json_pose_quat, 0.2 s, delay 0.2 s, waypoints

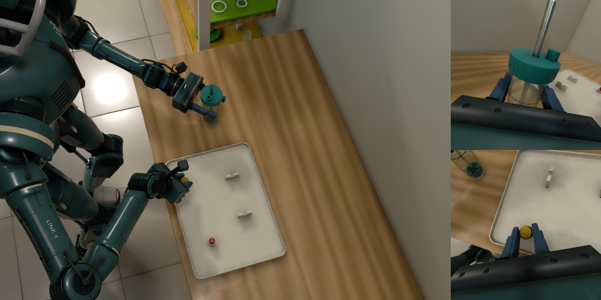R 405 -147 45, 44 39 -81, 67 -74 1, 24. L 498 70 90, 89 -44 -9, -44 -90 0, 53. Base. Camera 453 -699 1404, 5 43 -90, 100 -2 4
{"right": {"position": [0.405, -0.147, 0.045], "rotation": [0.108, -0.886, -0.345, -0.291], "gripper": 0.024}, "left": {"position": [0.498, 0.070, 0.090], "rotation": [0.155, 0.718, -0.168, 0.658], "gripper": 0.053}, "base": [0.000, 0.000, 0.000]}

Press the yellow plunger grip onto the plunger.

{"right": {"position": [0.416, -0.107, 0.124], "rotation": [0.109, -0.889, -0.338, -0.289], "gripper": 0.000}, "left": {"position": [0.498, 0.070, 0.089], "rotation": [0.152, 0.723, -0.168, 0.653], "gripper": 0.043}}
